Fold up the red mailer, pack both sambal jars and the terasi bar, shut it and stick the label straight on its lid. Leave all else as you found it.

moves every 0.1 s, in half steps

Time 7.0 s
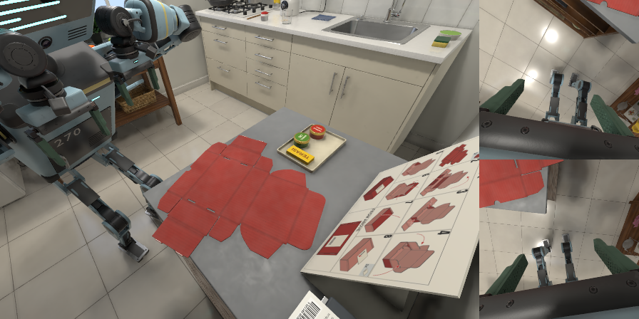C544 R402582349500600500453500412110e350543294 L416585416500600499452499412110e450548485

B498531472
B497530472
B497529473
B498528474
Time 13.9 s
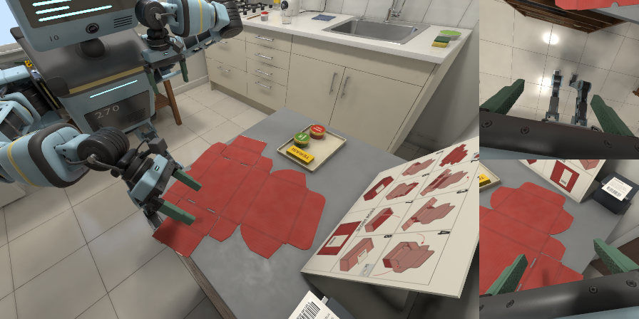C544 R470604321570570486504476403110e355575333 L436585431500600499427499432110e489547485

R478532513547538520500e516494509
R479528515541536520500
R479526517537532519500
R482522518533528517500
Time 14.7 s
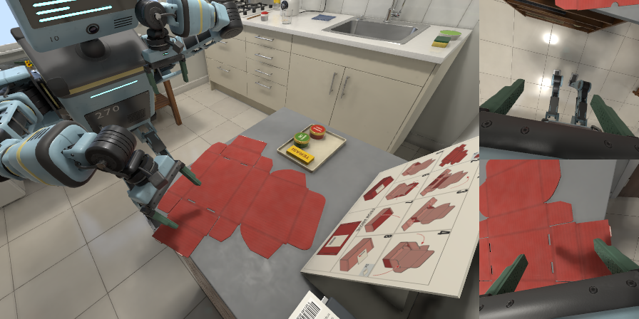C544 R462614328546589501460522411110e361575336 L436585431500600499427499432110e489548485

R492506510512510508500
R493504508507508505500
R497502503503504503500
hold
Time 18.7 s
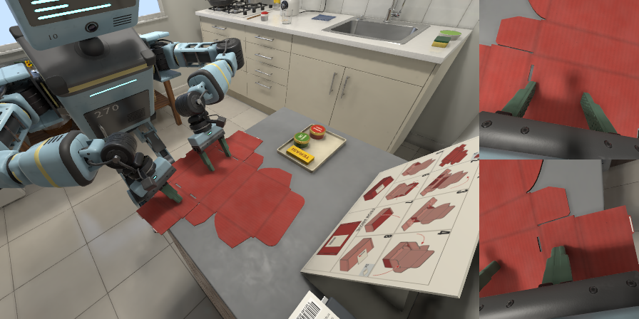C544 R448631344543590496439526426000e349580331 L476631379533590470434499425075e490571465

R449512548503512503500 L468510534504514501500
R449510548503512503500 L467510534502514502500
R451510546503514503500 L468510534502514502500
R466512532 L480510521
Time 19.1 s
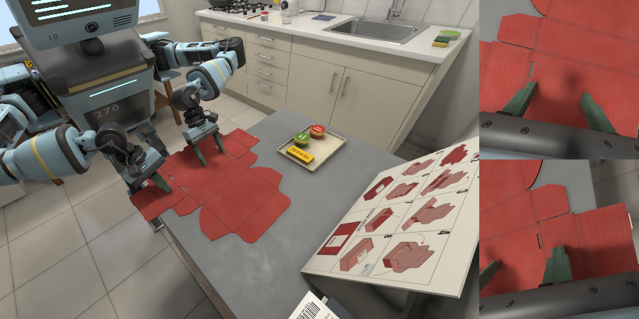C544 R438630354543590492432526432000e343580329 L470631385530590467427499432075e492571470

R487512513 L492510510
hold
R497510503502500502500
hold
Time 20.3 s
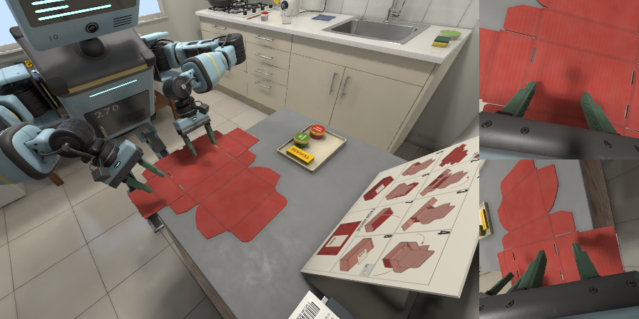C544 R437613345560580507438552441043e329579326 L462625391527592470426499432075e492568470

R514482460522502471500 L462502525505500503500e496488493
R514484460522502471500 L462502525505500503500
R514486460522500471500 L462502523505500503500
R516490462520498471500 L462502523505500505500
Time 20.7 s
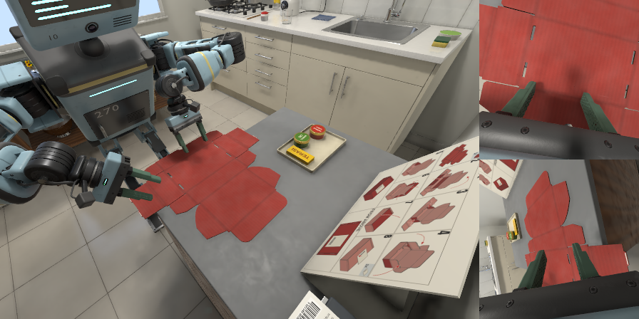C544 R440609337575563519451573453043e323587326 L453626396525593473426500432075e491567469

R519492463520496471500 L462502523
R519496467518492469500 L464506522503500503500
R522500469515490468500 L467508519503500503500
R522504471514488468500 L475514516503500503500
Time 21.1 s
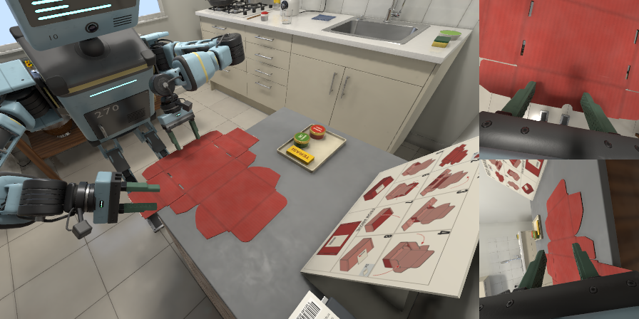C544 R445608329586541531472588462043e323598328 L446627401522594475426499432075e490567467

R523508474512486471500 L484520510
R525512476510484469500 L491524506502500502500
R526514480508482470500 L497524503
R525516482506482470500 L502530498
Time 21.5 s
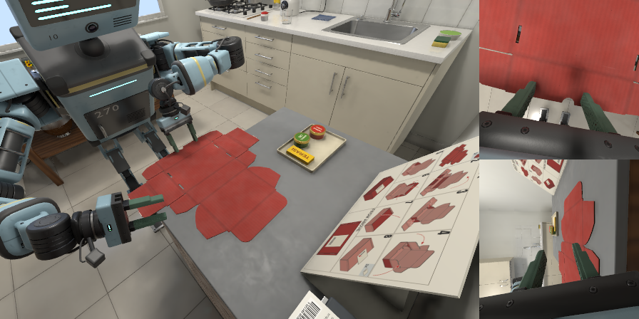C544 R450609323588518544498595467043e333610333 L443632403521595477427499432075e490570466

R525514482506482470500 L503536497e499512496
R523514485505484474500 L505534497e499514496
R522510487503486477500 L505530495e499516496
R516510490504488481500 L505524495
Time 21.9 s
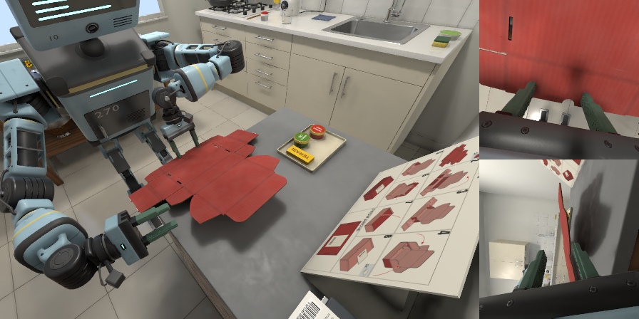C544 R455612319583498555521594472043e350613339 L444639402521595477427499432075e490574465

R509502496 L503512497
hold
R500500498500500500500
hold
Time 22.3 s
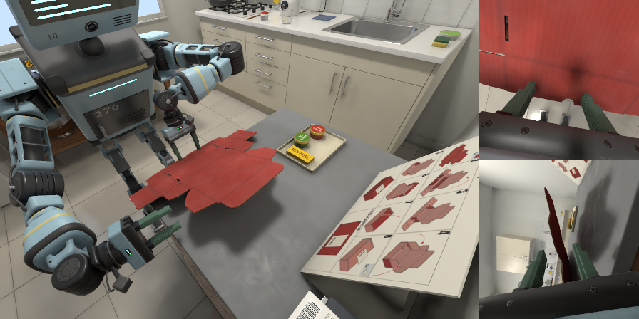C544 R456612319581493558526593474043e356610341 L444640401521595477426499432075e490575465

hold
R534502533
R566502565
R579502581500500502500e528516523
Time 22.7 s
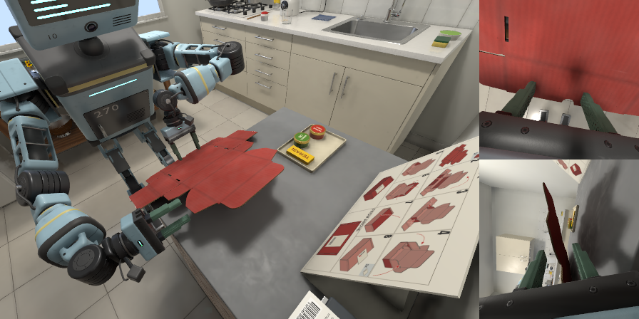C544 R463612326581493558526593474043e359612343 L444640401521595477426499432075e490575465

R574502574e530508524
R545502545
hold
R500502498500502500500
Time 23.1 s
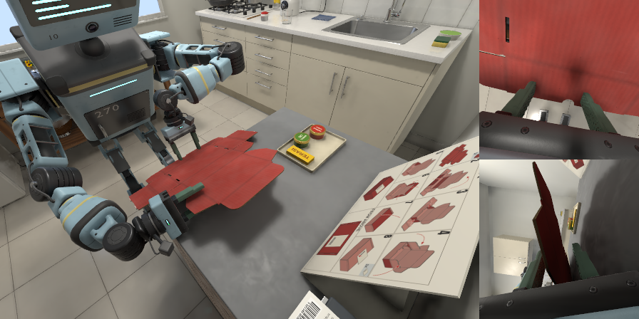C544 R473612336582493558526593474043e364613346 L444640401521595476426499432075e490575465

hold
L500502500
R500500500500500500460 L500496500
R500500500500500500460 L503464495500498498500
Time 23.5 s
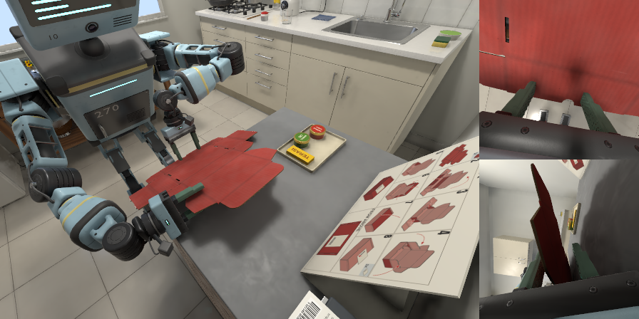C544 R473612336582493557526593474043e363613346 L444640401521595477426499432075e490575465

R500500500500500500460 L512434487497498497500
R498500500500500500470 L525436474490500490500
L540454460482500483500e499472506
L547470453479500480500e499480504
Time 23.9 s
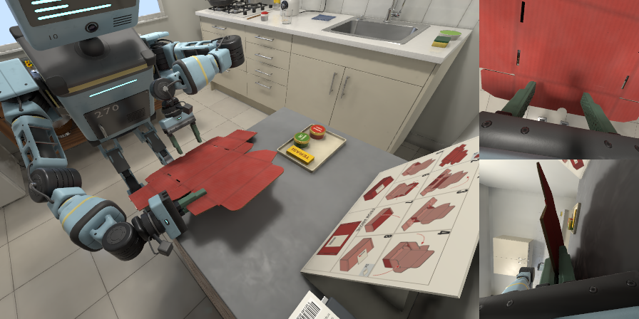C544 R473612336582493557526593474003e363613346 L450628396528591469427499432075e490568466

L548478450477500478500e500488498
L548482450477500478500
L547486451479500480500
L538506461484500485500
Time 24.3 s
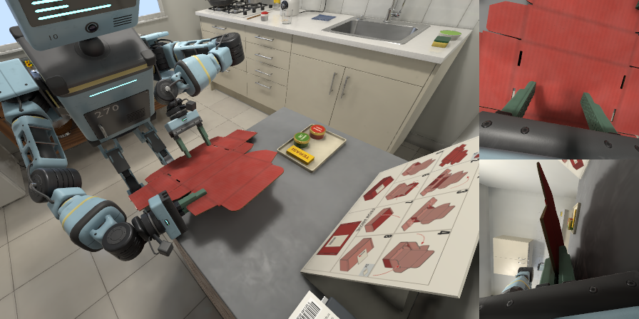C544 R473613336582493557526593474002e363613346 L460623385541580455427499432075e490567466

R500500500498500498500 L527524472492500492500
R497500503488496490500 L515530484
R493500508476492483500 L507526494
R490498510471492480500 L503524497
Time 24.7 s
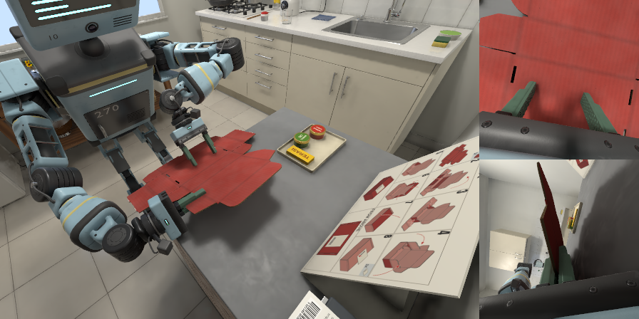C544 R473612336580493559532588467002e364613347 L464629381543576452427499432075e490571464

R488498513471490480500 L503528497
R489502515469488480500 L503534497e499512494
R489498517469488480500 L505538497e499512494
R484492520467490483500 L504534499
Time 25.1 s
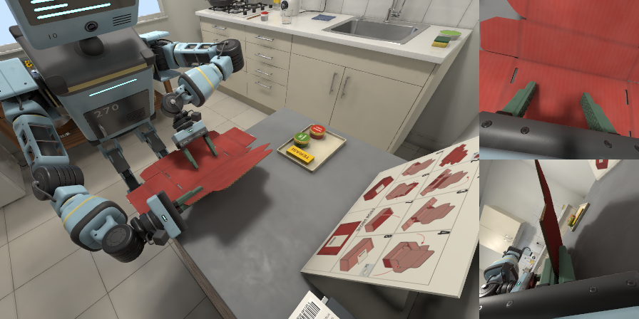C544 R470612339576493564549572451003e365612348 L464631380544575451427499432075e490572464

R478492523464492487500
R475496526463492490500
R473500528463492490500 L502530500505500503500
R473502528465492489500e463508480
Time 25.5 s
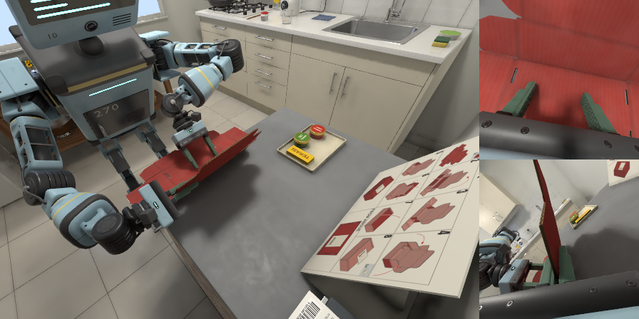C544 R466608344574499567559550436003e358615344 L464631380544575451427499432075e490573464

R474506530465492489500e463506480
R474508530463492490500
R474508530463494492500
R475508528463494492500
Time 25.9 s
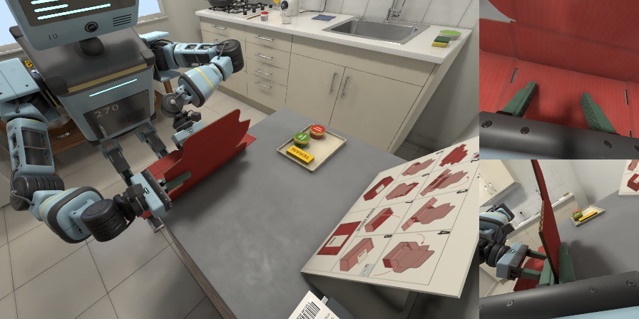C544 R460605350572507569566524429003e351616341 L464631380545575451427499432075e490573464

R477506528463494490500
R477504528463496490500
R478502529465498489500
R476504532465498489500
